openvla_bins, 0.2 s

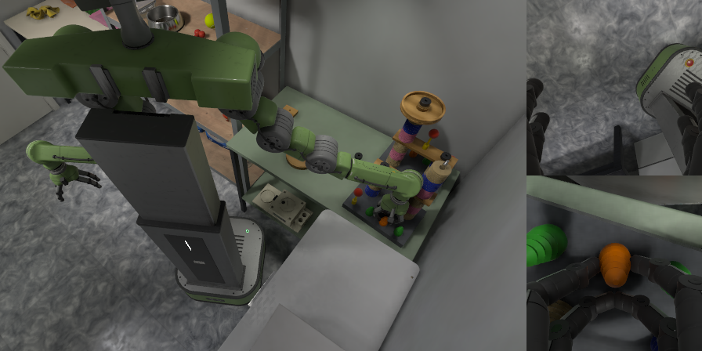R 482 162 1246, 3 54 84, -91 -33 24, 23, tips 18 -18 146, 18 20 146, -18 4 141, -18 -5 141. L -754 55 1301, 3 54 84, 91 -36 19, 126, tips 18 74 147, 18 -74 147, -18 -74 147, -18 74 147. Base. Camera 1942, -3 -54 -84

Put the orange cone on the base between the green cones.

128 128 128 128 128 128 15 128 122 133 128 136 136 128 133 133 128 122 134 128 128 128 128 128 128 255 128 128 128 128 128 128 128 128 128 128 128 128 128 128 128
